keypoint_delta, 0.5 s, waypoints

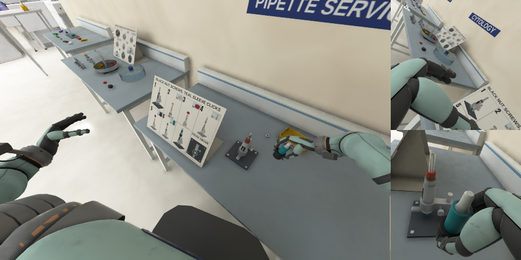R 325 475 264, -47 87 -15, -31 0 95, 28, tips 13 19 105, 18 58 105, 4 59 105. L -361 295 279, 76 9 64, 64 -8 -76, 81, tips 13 10 103, 18 -89 104, 3 -89 105. Base. Camera 624, -2 77 64, 100 3 0

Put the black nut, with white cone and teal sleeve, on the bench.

R510597487489502529506501502t501519495i499487496m500493498 L500500500 B500500500
